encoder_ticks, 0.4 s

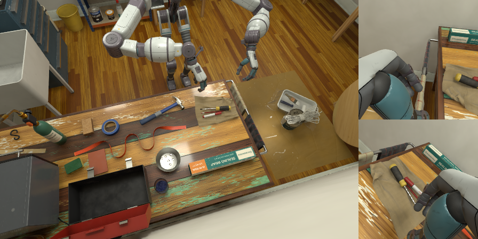R joints 109 44 -85 118 48 -73 64, 710 -59 133, 0 0 -100, 97 25 0, 40, tips 21 28 154, 30 88 155, 6 88 154. L joints 60 61 -33 121 45 -63 83, 713 258 126, 16 -51 -84, -92 -39 6, 40, tips 21 -28 153, 30 -88 154, 6 -88 155. Torso joints 388. Base. Camera 1425 -410 1192, -43 13 -90, 28 96 0
3286,2552,1077,3390,2594,1222,2771,40,21,28,154,30,88,155,6,88,154,2733,2746,1669,3430,2561,1327,2987,40,21,-28,153,30,-88,154,6,-88,155,388,0,0,2048

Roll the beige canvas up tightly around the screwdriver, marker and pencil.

3286,2552,1077,3390,2594,1223,2771,40,21,28,154,30,88,155,6,88,155,2838,2705,1564,3406,2528,1293,2900,40,21,-28,153,30,-88,154,6,-88,155,388,0,0,2048
